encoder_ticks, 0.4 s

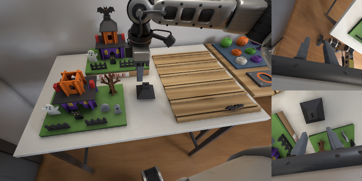R joints 92 38 -90 103 -88 91 -11, 438 -135 129, 0 0 -100, -97 23 0, 48. L joints 109 90 -98 118 95 -99 -142, 329 402 167, 0 -1 -100, 17 -98 1, 34. Torso joints 349. Base. Head -17 50. Camera 113 -23 438, 61 -19 -77, -29 -96 0
3096,2476,1026,3216,1045,3082,1919,48,3285,3071,932,3388,3134,918,436,34,349,0,0,2048,1855,2618

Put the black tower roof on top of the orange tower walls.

3043,2533,998,3234,990,3032,1886,48,3286,3071,933,3388,3133,918,436,34,349,0,0,2048,1855,2617
